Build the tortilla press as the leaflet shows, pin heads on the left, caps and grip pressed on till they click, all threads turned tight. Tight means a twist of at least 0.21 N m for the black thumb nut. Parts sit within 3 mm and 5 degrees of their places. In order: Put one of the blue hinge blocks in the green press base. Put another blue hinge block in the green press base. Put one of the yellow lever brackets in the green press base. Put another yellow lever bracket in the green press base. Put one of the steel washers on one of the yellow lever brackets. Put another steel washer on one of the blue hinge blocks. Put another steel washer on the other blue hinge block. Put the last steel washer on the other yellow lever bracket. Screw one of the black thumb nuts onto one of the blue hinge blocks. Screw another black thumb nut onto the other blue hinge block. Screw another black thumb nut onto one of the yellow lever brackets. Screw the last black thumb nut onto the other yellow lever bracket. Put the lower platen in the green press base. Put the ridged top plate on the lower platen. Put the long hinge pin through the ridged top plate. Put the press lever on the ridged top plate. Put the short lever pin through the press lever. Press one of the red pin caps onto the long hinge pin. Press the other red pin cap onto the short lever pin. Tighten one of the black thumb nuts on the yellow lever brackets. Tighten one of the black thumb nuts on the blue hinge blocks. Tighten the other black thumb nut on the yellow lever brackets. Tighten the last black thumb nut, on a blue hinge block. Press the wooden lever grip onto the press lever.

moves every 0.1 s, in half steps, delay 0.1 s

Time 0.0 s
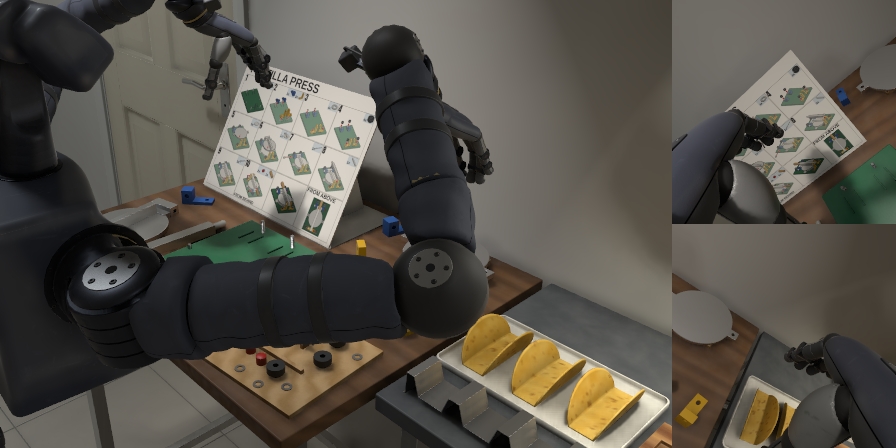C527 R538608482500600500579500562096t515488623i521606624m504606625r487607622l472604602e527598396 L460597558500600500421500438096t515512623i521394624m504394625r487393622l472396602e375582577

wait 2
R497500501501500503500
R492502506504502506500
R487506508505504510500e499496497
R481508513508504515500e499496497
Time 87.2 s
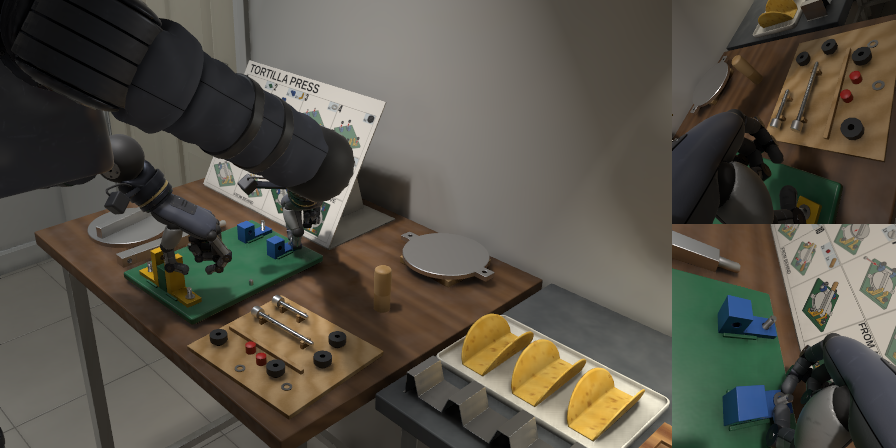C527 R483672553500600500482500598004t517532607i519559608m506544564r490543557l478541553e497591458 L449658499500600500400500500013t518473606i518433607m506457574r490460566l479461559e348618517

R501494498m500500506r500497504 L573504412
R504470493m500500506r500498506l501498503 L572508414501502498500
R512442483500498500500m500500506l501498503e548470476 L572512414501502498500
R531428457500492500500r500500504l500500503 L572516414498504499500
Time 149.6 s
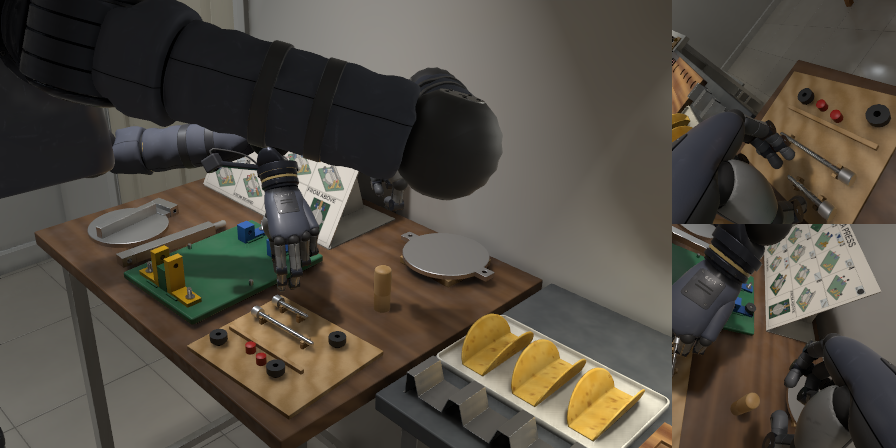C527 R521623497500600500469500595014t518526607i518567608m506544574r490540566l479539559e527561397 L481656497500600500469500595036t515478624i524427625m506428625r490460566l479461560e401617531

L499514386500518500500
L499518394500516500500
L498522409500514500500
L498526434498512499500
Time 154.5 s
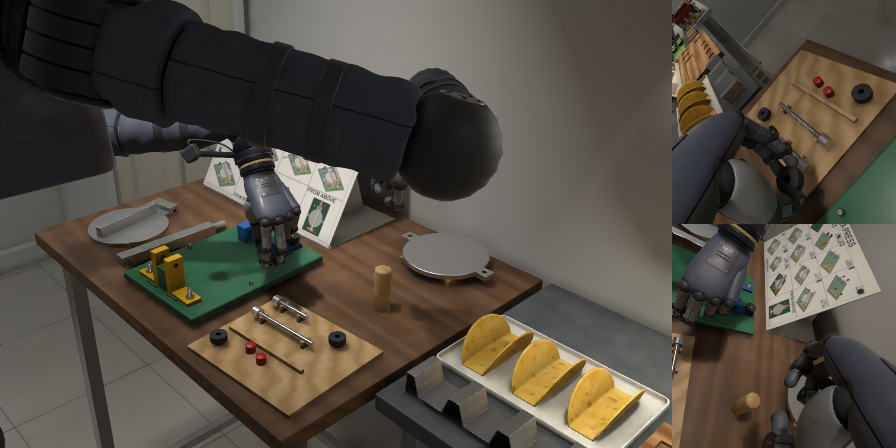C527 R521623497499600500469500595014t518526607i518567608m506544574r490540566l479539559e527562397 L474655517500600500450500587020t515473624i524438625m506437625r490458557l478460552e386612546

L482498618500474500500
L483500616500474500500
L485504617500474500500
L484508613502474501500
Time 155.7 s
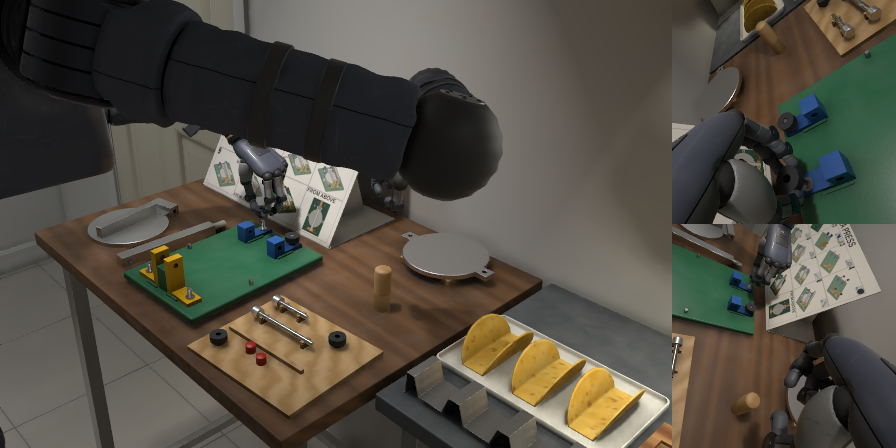C527 R521623497500600500469500595014t518526607i518567608m506544574r490540566l478539559e527562397 L467660568500600500420500560020t515473624i524438625m506437626r490457556l478459551e377604556

hold
L501502498
L501506496501500498500
L501510496501500496500
L501510496
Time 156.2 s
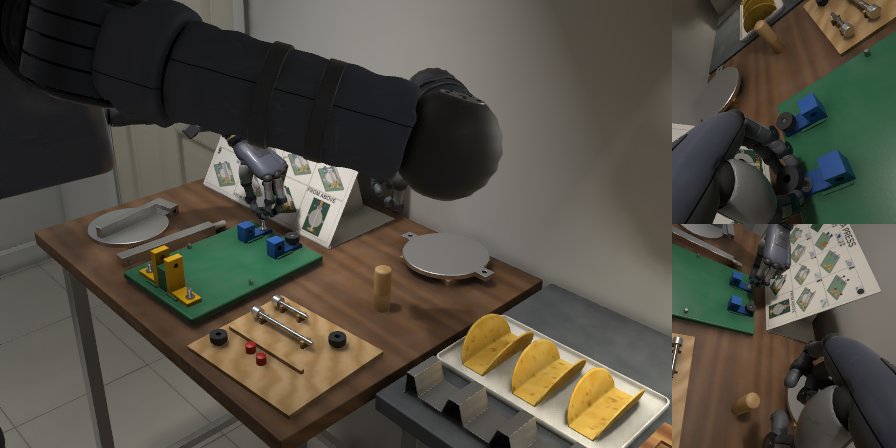C527 R521623497499600500469500595014t518526607i518567608m506544574r490540566l479539559e527562397 L467661568501600501420500560020t515473624i524438625m506437626r490457556l478459551e377605556

L501512498
L500512500
L500512500
L500512500
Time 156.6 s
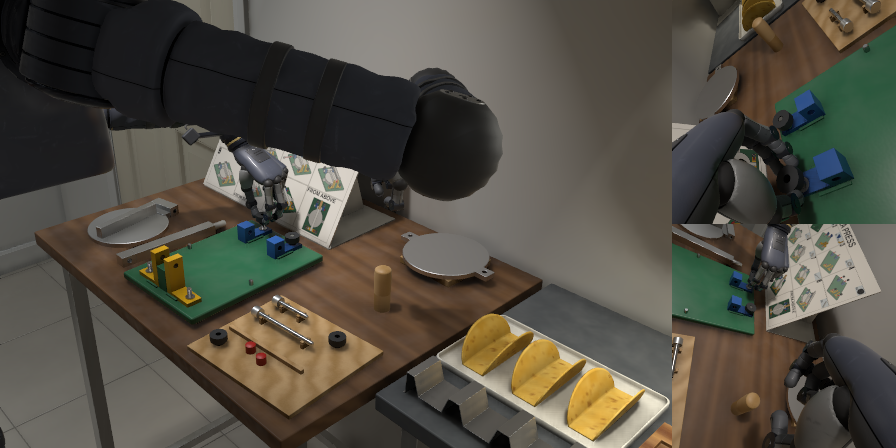C527 R521623497500600500469500595014t518526607i518567608m506544574r490540566l479539559e527562397 L467664568502600501420501560020t515473624i524438625m506437626r490457556l478459551e377605555

L500512500
L500510500
L500508500
Lt501490498i499504499m500505498
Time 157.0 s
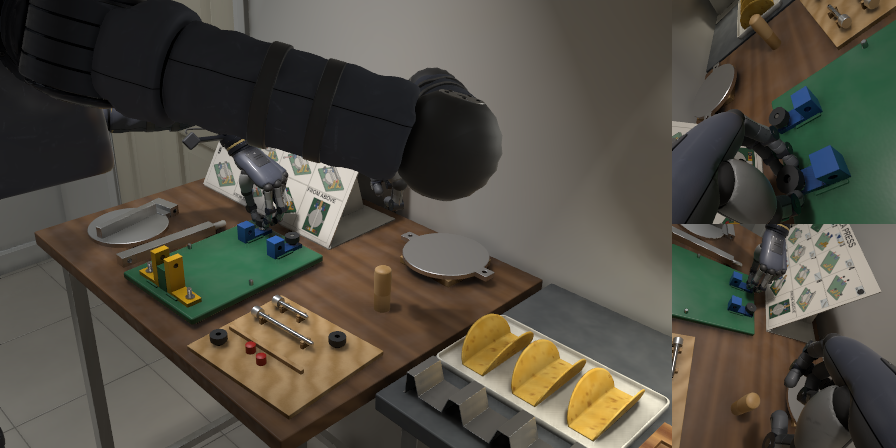C527 R521623497500600500469500595014t518526607i518567608m506544574r490540566l479539559e527562397 L467666568502600501420501560020t515473624i524438625m506437626r490457556l478459551e377606554

L500500500t502489498
Lt502488498i498505499m500506498
Lt502488497
Lr499500500
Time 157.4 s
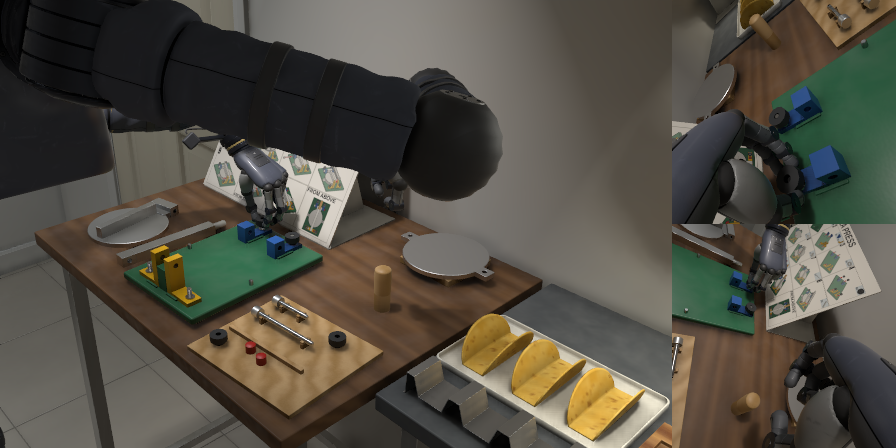C527 R521623497500600500469500595014t518526607i518567608m506544574r490540566l479539559e527562397 L467665568502600501420501560020t515473624i524438625m506437625r490457556l478459551e377606554

hold
hold
L501502503t501492498i500504499m500504498
L503502509t500498500i500501500m500501500
L505500523499500502500t500501500i500499500m500499500
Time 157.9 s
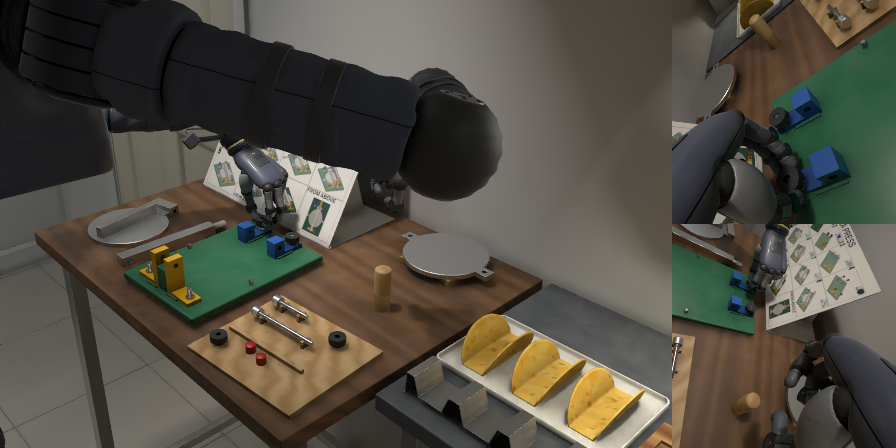C527 R521623497500600500469500595014t518526607i518567608m506544574r490540566l479539559e527562397 L467665568502600501420501560020t515473624i523438626m506437625r490457556l478459551e377606554

L504500533t499502500i499498500m500498500
L485500506499500502500t499503500i499500499m500497500
L468502470t500501500
L481502456
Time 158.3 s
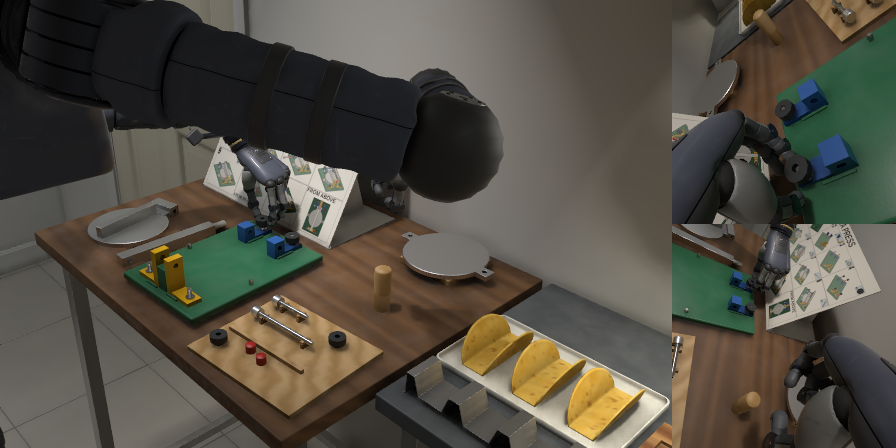C527 R522623497499600500469500595014t518526607i518567608m506544574r490540566l478539559e527562397 L467665570501600500420500560027t515474624i524430627m506435626r490457556l478459551e379605555

L506500468i499504499m500502499
L532498506i500501500m500504499
L543500543i500498500m500500499r500500503l501502502
L522500549t497498500m500499500
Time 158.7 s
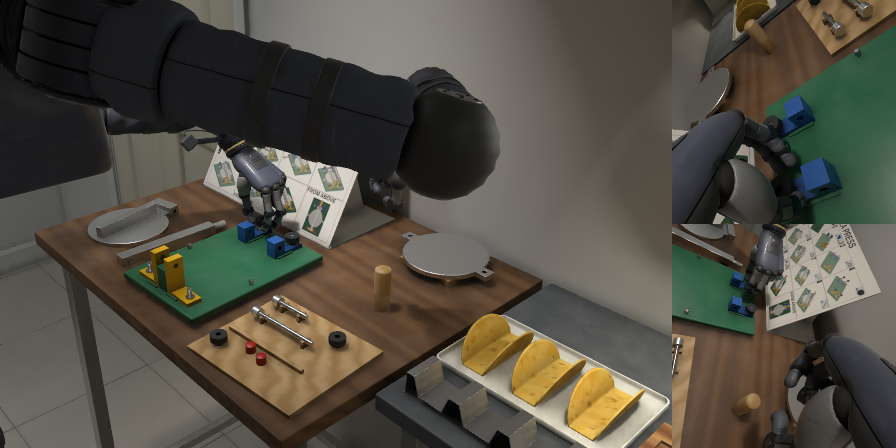C527 R521623497500600500468500595014t518526607i518567608m506544574r490540566l479539559e527562397 L467666565500600500420500560026t518475625i523435625m506434626r490457556l478459551e378606554

L489500532t496495499l501502502
L463500492r500500502l500500502
L455498456t500499500r501503504l500500504
L477500448i501504499
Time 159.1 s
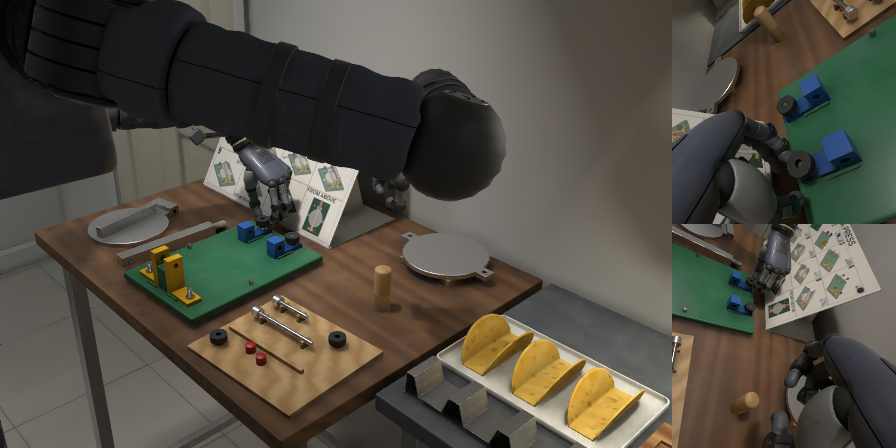C527 R522623497499600500469500595014t518526607i518567608m506544574r490540566l478539559e527562397 L467666571500600500420500560027t515473624i523429626m506433625r490457559l479461553e379605555

L509500467r500502503
L537500508i500501500m500504499r500500502l500500502
L544502546m500501499
L521500551r500500502l501500502
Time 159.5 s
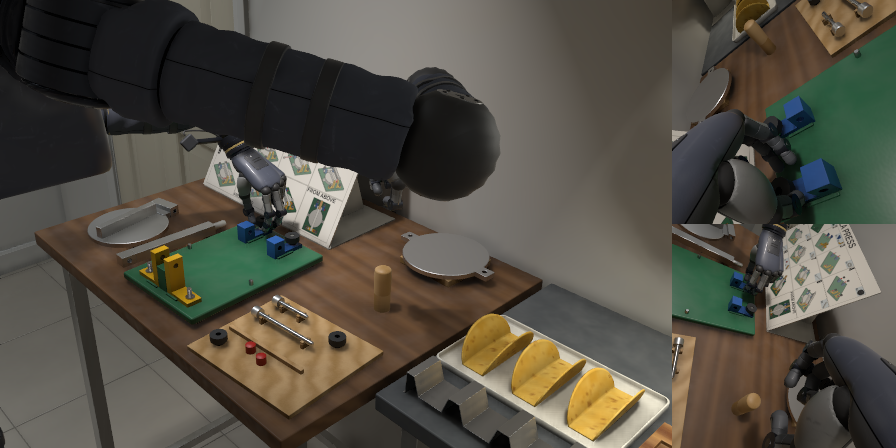C527 R521623496500600500469500595014t518526607i518567608m506544574r490540566l479539559e527562397 L467666565500600500420500560027t518475625i524433625m506433626r490460563l478461557e378606554

L490500530t495495499
L461500490t499498499
L455498456r500500501
L477500448
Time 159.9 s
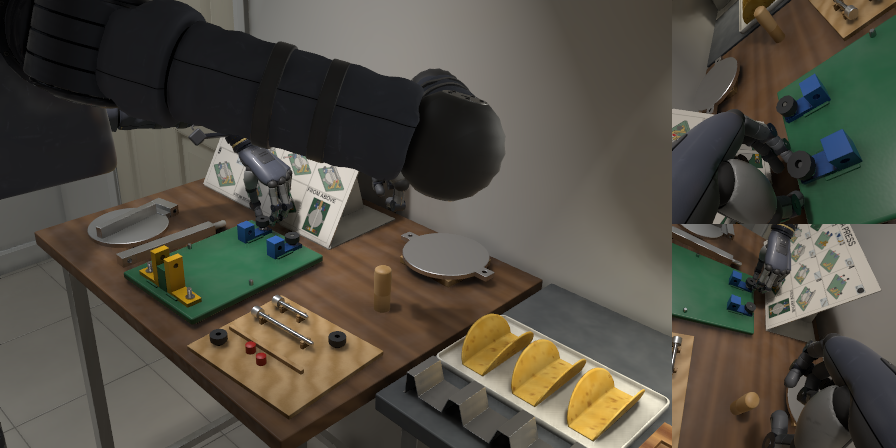C527 R522623497499600500469500595014t518526607i518567608m506544574r490540566l478539559e527562397 L467666571501600500420500560027t514473624i523429626m506433625r490460565l479461559e379605555

L509500467t500501500i500503499m501502500
L537500510i500501500m501503500
L544502546m500501500
L521500551
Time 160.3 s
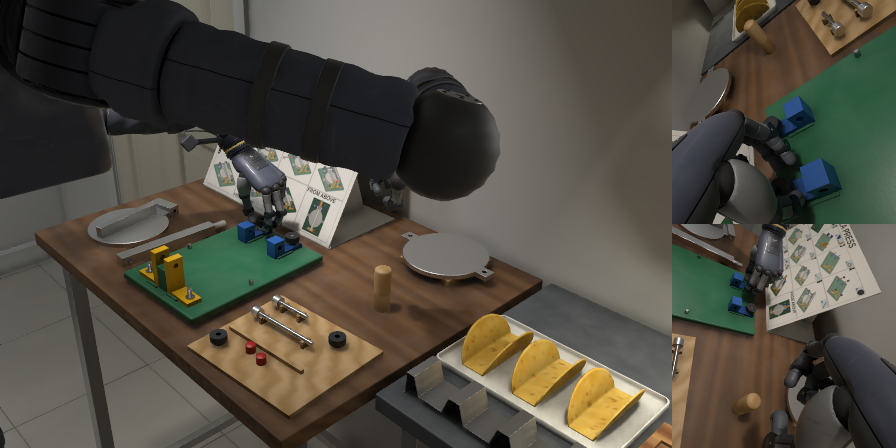C527 R521623497500600500469500595014t518526607i518567608m506544574r490540566l479539559e527562397 L467666565500600500420500560027t518475624i524433625m507433625r490460566l479461559e378606554

L488500530t496495500
L461500490t499498500
L455498456t500499500l500500501
L477500448
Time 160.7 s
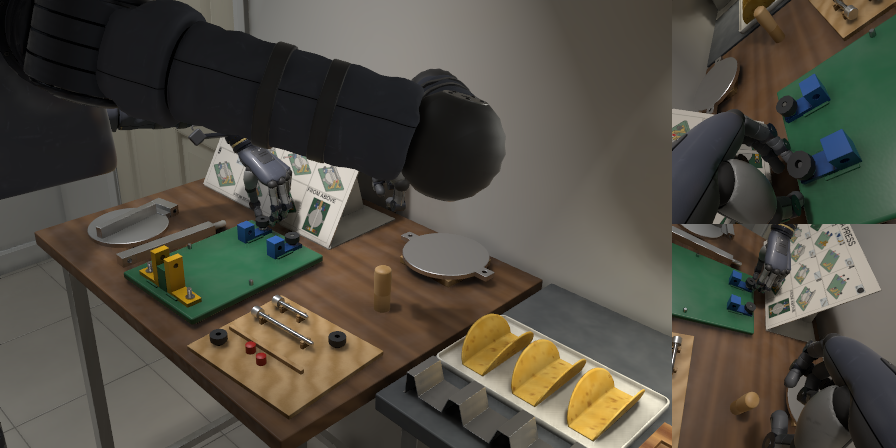C527 R522623497499600500469500595014t518526607i518567608m506544574r490540566l479539559e527562397 L467666571501600500420500560027t514474624i523429626m506433625r490460566l479461559e379605555

L509500467
L537502508
L544502546
L521500551
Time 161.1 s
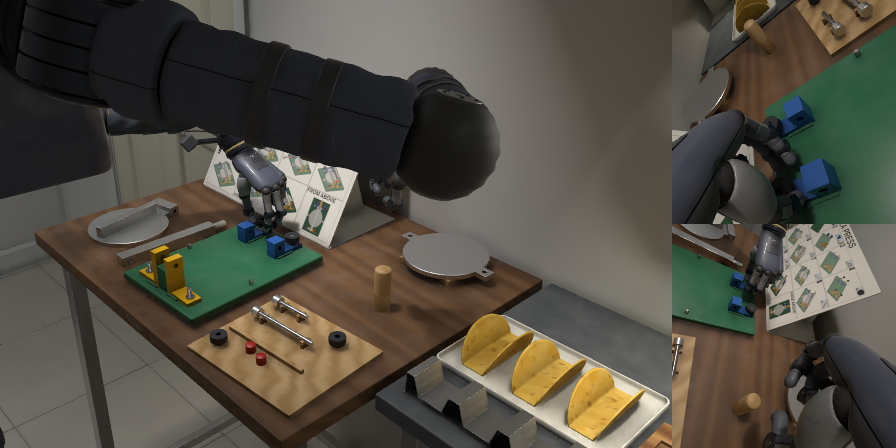C527 R521623497500600500469500595014t518526607i518567608m506544574r490540566l479539559e527562397 L467666565500600500420500560027t518475624i524433626m506433625r490460566l479461560e378607554

L490500530t496495499
L461500490t499498500
L455498456
L477500448
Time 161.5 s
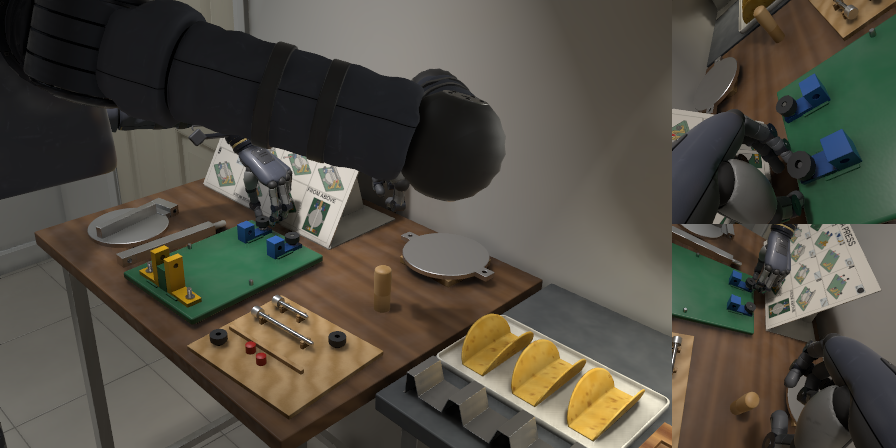C527 R522623497499600500469500595014t518526607i518567608m506544574r490540566l479539559e527562397 L467666571501600500420500560027t515473624i523429626m506433625r490460566l479461560e379605555

L509500467
L537500510
L544502546
L521500551
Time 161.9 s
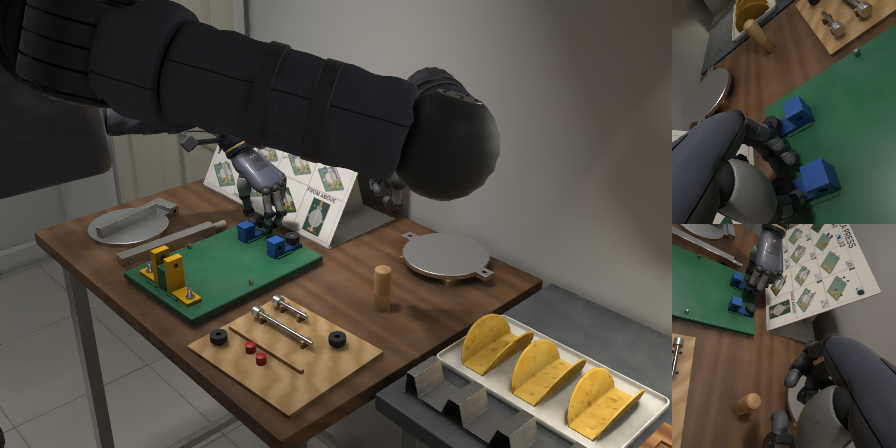C527 R521623497500600500469500595014t518526607i518567608m506544574r490540566l479539559e527562397 L467666565500600500420500560026t518474625i524433626m506433625r490460566l479461560e378607554

L490500530t496495499
L461500490
L456498454
L477500448t501500500
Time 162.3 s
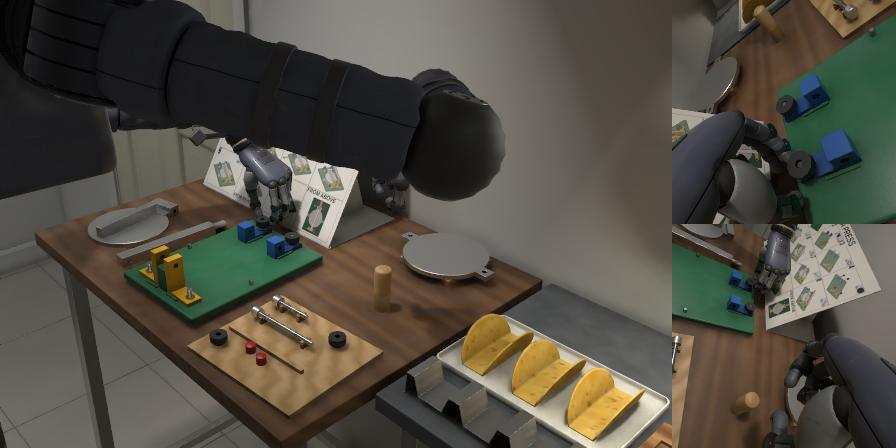C527 R522623497499600500469500595014t518526607i518567608m506544574r490540566l479539559e527562397 L467666571501600500420500560027t514473624i523430626m506433625r490460566l479461560e379605555

L509500467i500503499
L537502510
L544502546
L521500551t496499500
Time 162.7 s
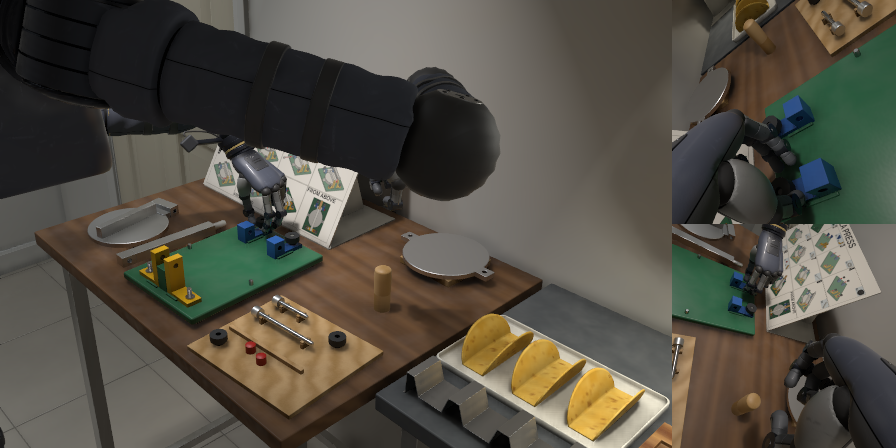C527 R521623497500600500469500595014t518526607i518567608m506544574r490540566l479539559e527562397 L467666565500600500420500560026t519474625i524433625m506433625r490460566l479461560e378607554

L490500530t494495499
L461500490t498498499
L455498456t500499500
L477500448t501500500
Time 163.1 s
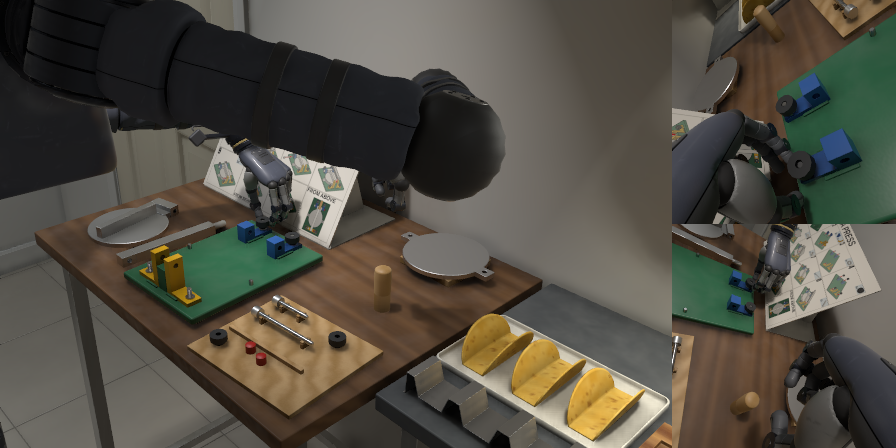C527 R522623497499600500469500595014t518526607i518567608m506544574r490540566l479539559e527562397 L467666571501600500420500560027t514473624i523430626m506433625r490460566l479461560e379605555

L509500467
L537500510
L544502546
L522500549
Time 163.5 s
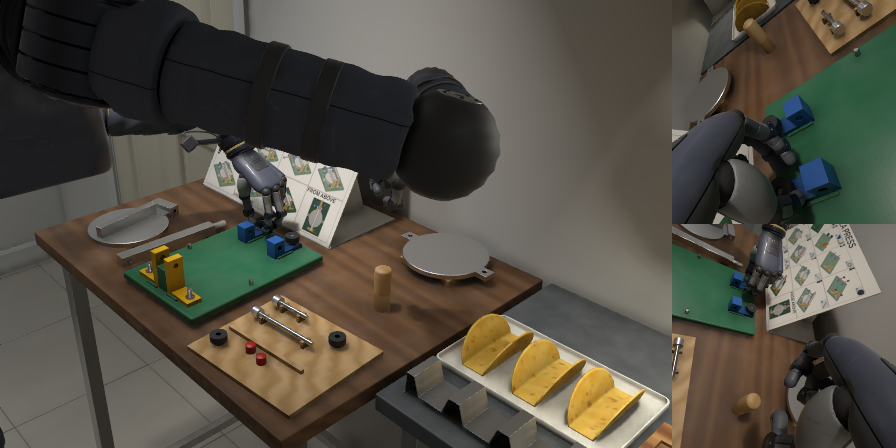C527 R521623497500600500469500595014t518526607i518567608m506544574r490540566l479539559e527562397 L467666565500600500420500560027t518475625i524433625m506433625r490460566l479461560e378607554

L488500530t495495499
L461500491t499498500
L455498456
L477500448t501500500
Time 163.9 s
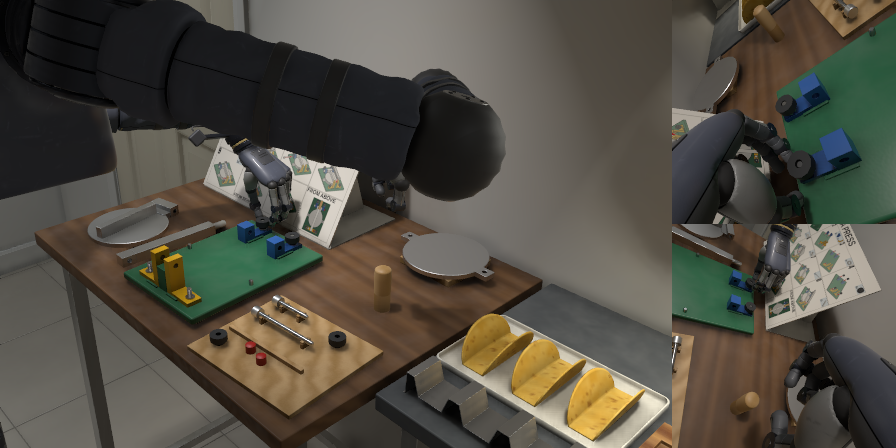C527 R522623497499600500469500595014t518526607i518567608m506544574r490540566l479539559e527562397 L467666571501600500420500560027t514473624i523429626m506433625r490460566l479461560e379606555

L509502467
L537502508
L544500546
L521498551
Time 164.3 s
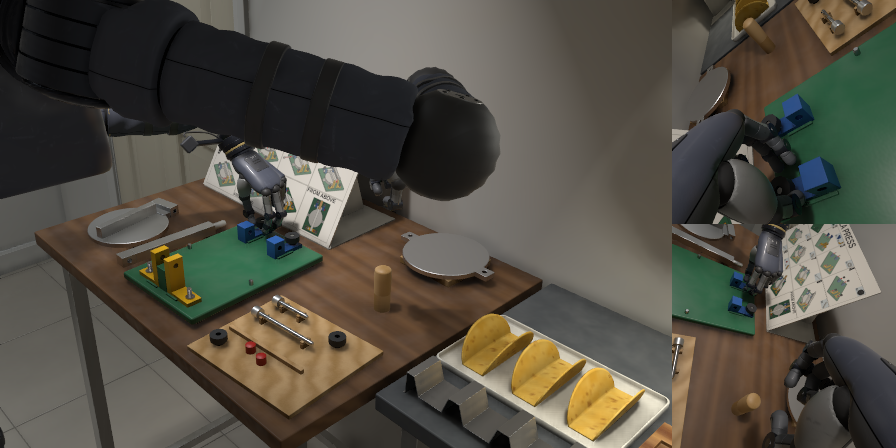C527 R521623497500600500469500595014t518526607i518567608m506544574r490540566l478539559e527562397 L467667565500600500420500560027t518475625i524433625m506433625r490460566l479461560e378607553

L488500530t495495499
L461500490
L456498454t500499500
L477500448t501500500
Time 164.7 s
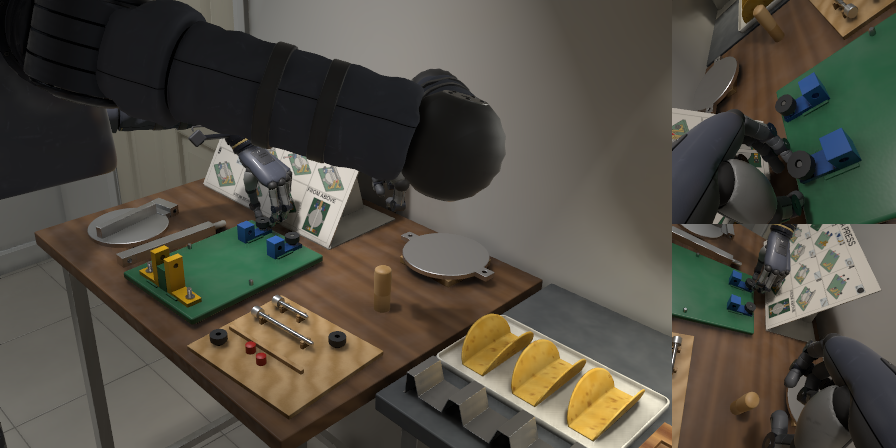C527 R522623497499600500469500595014t518526607i518567608m506544574r490540566l479539559e527562397 L467666571501600500420500560027t514473624i523429626m506433625r490460566l479461560e379606555

L509502467
L537502510
L543500541
L517498531t496499500
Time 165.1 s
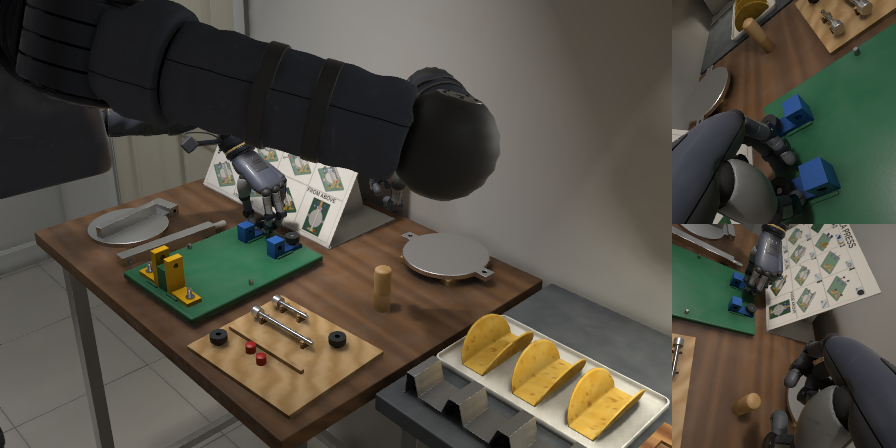C527 R521623497500600500469500595014t518526607i518567608m506544574r490540566l479539559e527562397 L467667565500600500420500560027t518475624i524433625m506433625r490460566l479461560e379607553

L485500499t495495499
L477502488t498496499
L486498491
Lt500499500
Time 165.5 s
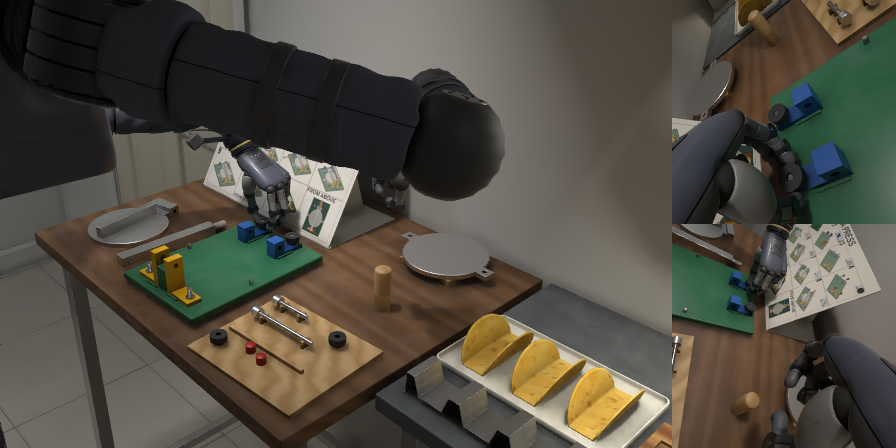C527 R522623497499600500469500595014t518526607i518567608m506544574r490540566l479539559e527562397 L467667568500600500420500560026t514474624i524433625m506433625r490460566l479461560e379606554

Lt501500500
hold
hold
L500500500
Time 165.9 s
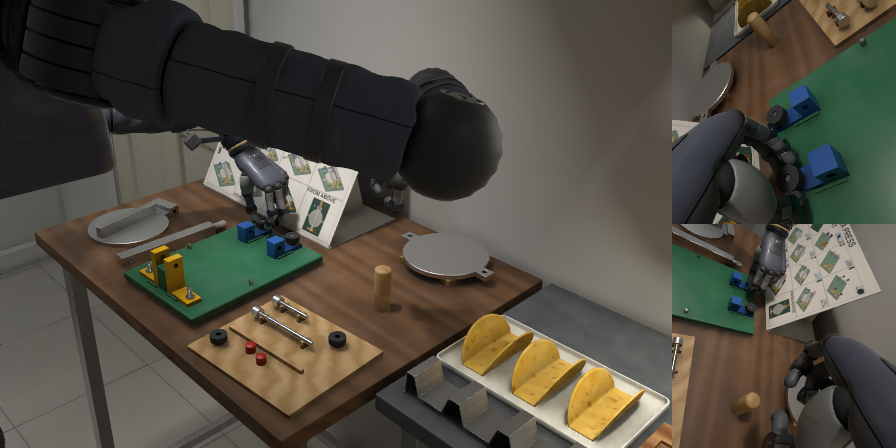C527 R521623497499600500469500595014t518526607i518567608m506544574r490540566l478539559e527562397 L467667568500600500420500560025t515473624i524433625m506433625r490460566l479461560e379606554

L500500500
hold
hold
hold
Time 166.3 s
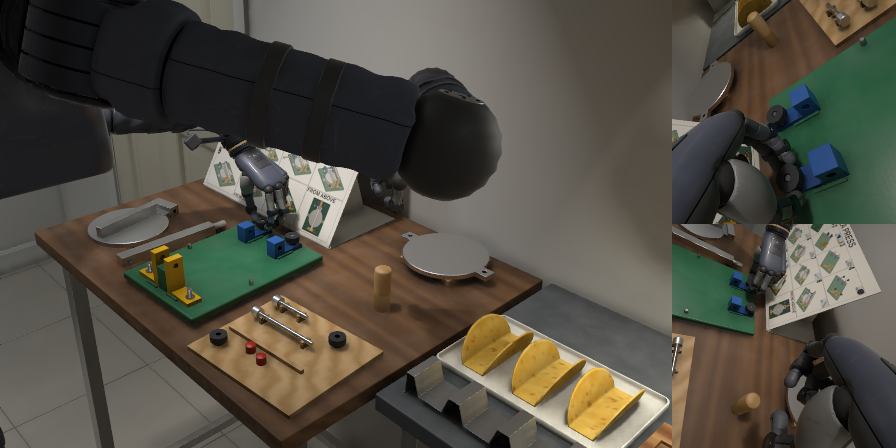C527 R521623497500600500469500595014t518526607i518567608m506544574r490540566l479539559e527562397 L467667568500600500420500560025t515473624i524433625m506433625r490460566l479461560e379606554

L501500503
L500500506
L502498520
L501498528500498500500
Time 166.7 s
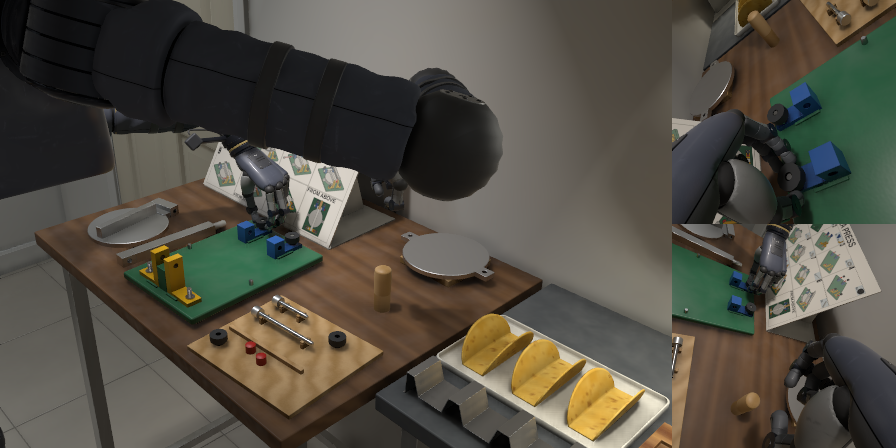C527 R521623497500600500469500595014t518526607i518567608m506544574r490540566l479539559e527562397 L467667569500600500420500560025t515473624i524433625m506433625r490460566l479461560e379606554

L485498499
L467500464
L481502454i500505499
L507502466
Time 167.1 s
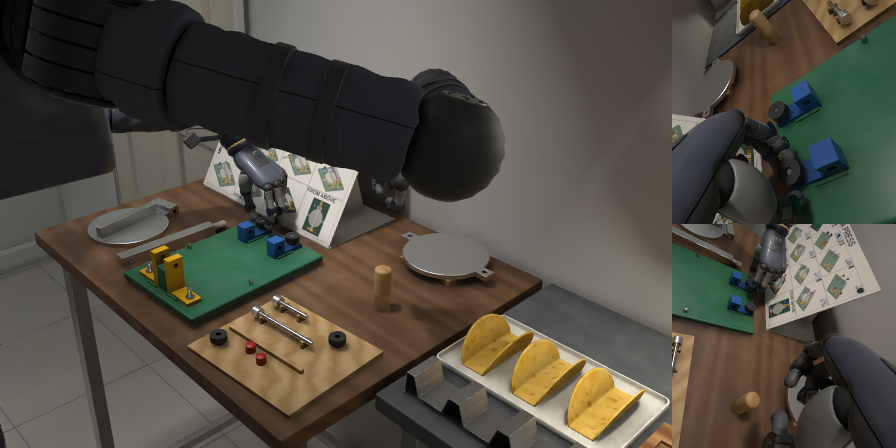C527 R522623497499600500469500595014t518526607i518567608m506544574r490540566l479539559e527562397 L465666568501600500419500559027t515473624i524431626m506431626r490460566l479461560e376606554

L534500507i500501500
L543500543i500499500
L522500549t497498500
L490500530t496495499
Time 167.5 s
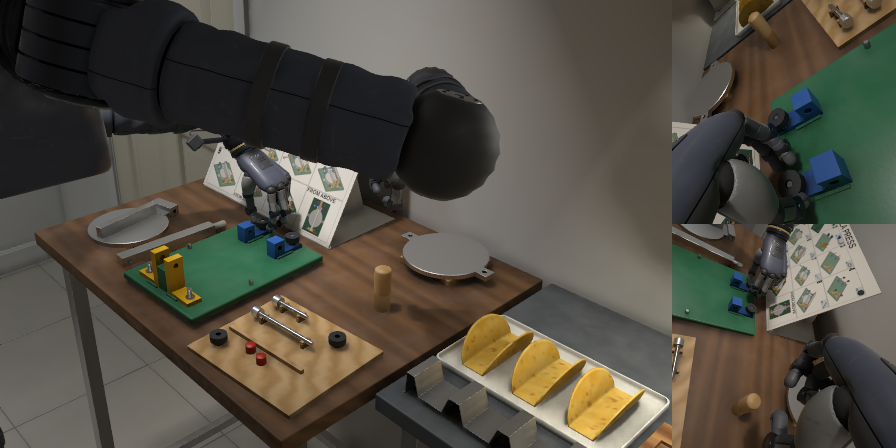C527 R521623497500600500468500595014t518526607i518567608m506544574r490540566l479539559e527562397 L469666569500600500419500559029t518478625i524434625m506433625r490460566l479461560e382606554

L461500491t499498500
L456498454
L477500448t501500500i500504500
L509500467
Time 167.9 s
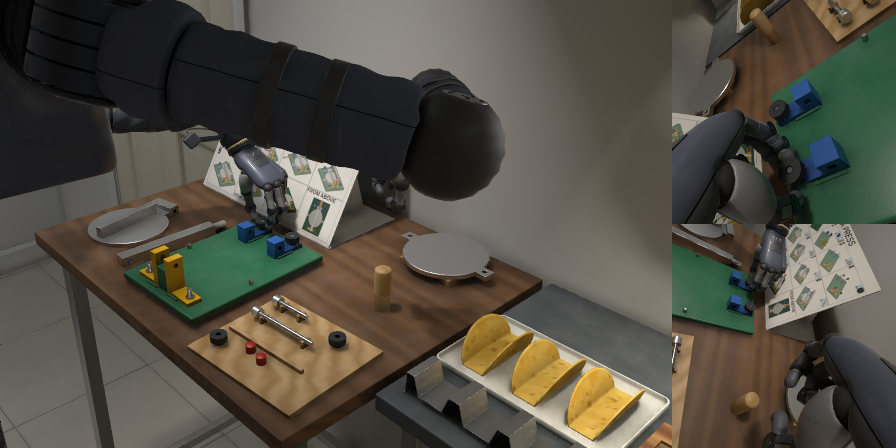C527 R522623497499600500469500595014t518526607i518567608m506544574r490540566l479539559e527562397 L465667568501600500419500559027t514473624i524430625m506431626r490460566l479461560e376606554

L535500507i500501500
L545502544
L521500551t496499500
L490500530t494495499
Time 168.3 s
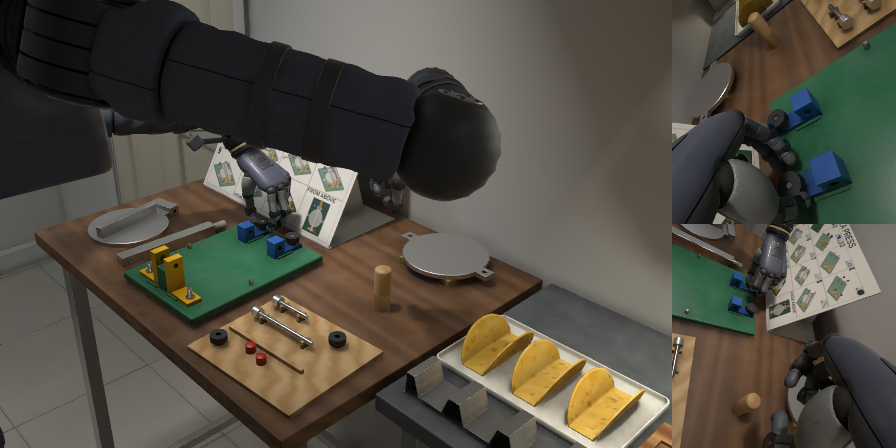C527 R521623497500600500468500595014t518526607i518567608m506544574r490540566l479539559e527562397 L469667569500600500419500559030t519478625i524433625m506433625r490460566l479461560e381606554

L461500491t498498500
L456498454t500499500
L477500448t501500500
L509502465i500504499
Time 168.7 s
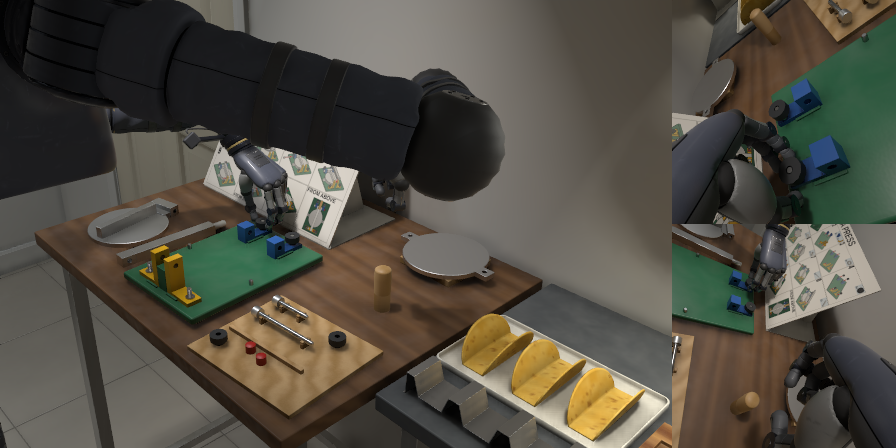C527 R522623497499600500469500595014t518526607i518567608m506544574r490540566l479539559e527562397 L465666568501600500419500559028t514473624i524430626m506431626r490460566l479461560e376606554

L535500507i500501500
L544500546
L521500551
L490498530t495494499
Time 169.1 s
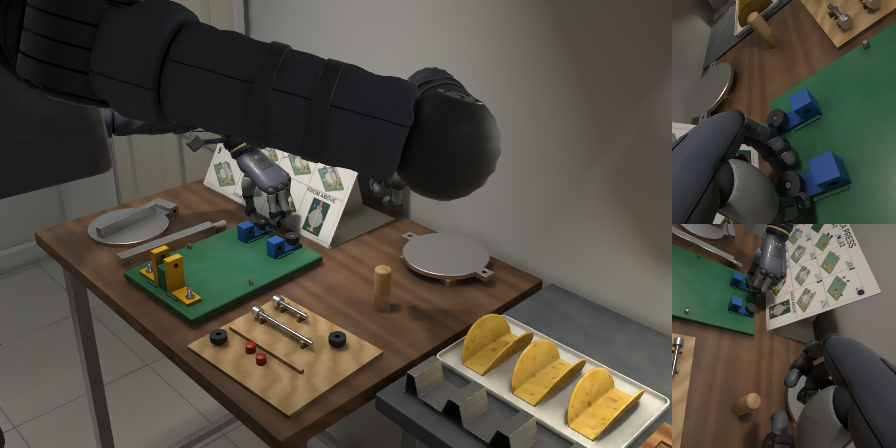C527 R521623497500600500468500595014t518526607i518567608m506544574r490540566l479539559e527562397 L469667568500600500419500559030t519478625i524433625m506433625r490460566l479461560e381606554

L461500490t499498500
L457498457e441504495
L476500450e465504493
L509500467
